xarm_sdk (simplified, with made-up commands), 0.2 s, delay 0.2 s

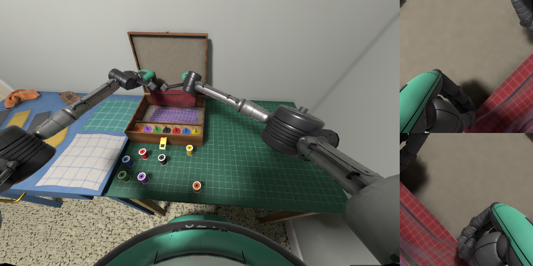R 703 58 147, 39 -2 -92, 90 19 38, 0, tips 15 40 122, 20 53 125, 4 53 124, -12 49 122, -28 51 109. L 718 234 149, 39 -1 -92, -88 28 -38, 0, tips 15 -40 123, 21 -53 126, 4 -52 124, -13 -47 122, -28 -49 109. Base. Head 0 48. Camera 108 0 549, 61 0 -79, 0 -100 0
right.set_servo_cartesian([702.5, 58.3, 147.5, 157.3, 5.0, 99.5])
right.set_gripper_position(0)
right.move_thumb(15.1, 40.4, 122.5)
right.move_index(20.4, 53.2, 125.0)
right.move_middle(3.8, 53.2, 124.2)
right.move_ring(-12.4, 48.8, 121.5)
right.move_little(-27.6, 50.7, 109.4)
left.set_servo_cartesian([718.2, 233.6, 148.6, -157.6, 5.5, -105.2])
left.set_gripper_position(0)
left.move_thumb(14.9, -40.3, 123.5)
left.move_index(20.6, -52.6, 126.0)
left.move_middle(4.3, -52.2, 124.2)
left.move_ring(-12.5, -47.1, 121.7)
left.move_little(-27.8, -49.3, 109.1)
base.move(0.0, 0.0, 0.0)
head.move(0.0, 48.1)

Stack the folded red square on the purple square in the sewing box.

right.set_servo_cartesian([701.8, 58.5, 138.0, 157.3, 5.1, 99.5])
right.set_gripper_position(5)
right.move_thumb(16.4, 48.6, 119.3)
right.move_index(20.0, 45.9, 122.1)
right.move_middle(4.1, 52.3, 124.0)
right.move_ring(-12.4, 49.2, 121.5)
right.move_little(-27.4, 51.1, 109.4)
left.set_servo_cartesian([717.4, 233.5, 139.1, -157.6, 5.6, -105.2])
left.set_gripper_position(5)
left.move_thumb(16.6, -51.8, 119.3)
left.move_index(19.9, -43.0, 122.6)
left.move_middle(4.4, -51.4, 124.1)
left.move_ring(-12.6, -47.2, 121.7)
left.move_little(-27.7, -49.7, 109.1)
base.move(0.0, 0.2, 0.0)
